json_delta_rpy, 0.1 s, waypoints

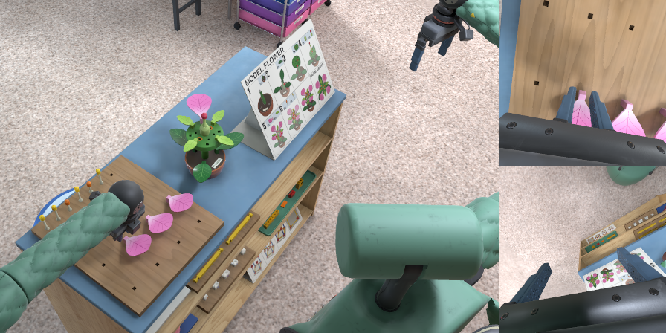R 493 -650 429, 0 0 -100, 0 100 0, 110. L 700 223 65, 21 7 -98, 31 -95 -1, 24. Camera -77 450 1293, 48 -42 -77, -60 -80 5

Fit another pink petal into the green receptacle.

{"right": {"position": {"x": 0.4, "y": -0.2, "z": -0.1}, "rotation": {"roll": 0.0, "pitch": 0.0, "yaw": 0.1}}, "left": {"position": {"x": 1.8, "y": -2.1, "z": -22.9}}}
